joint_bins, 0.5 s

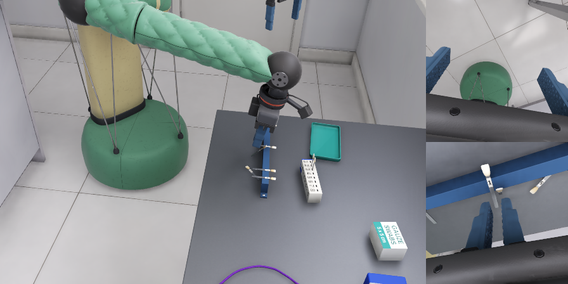R joints 96 28 -108 62 -79 89 -4, 983 -254 52, -14 -10 -98, 59 -81 0, 13. L joints 97 34 -87 101 97 -96 68, 769 67 213, 0 0 -100, 0 -100 0, 110. Torso joints 539. Camera 1541 -962 755, -56 55 -62, 68 73 3

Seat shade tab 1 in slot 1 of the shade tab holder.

127 128 128 127 127 127 128 30 128 128 128 128 128 128 128 255 128
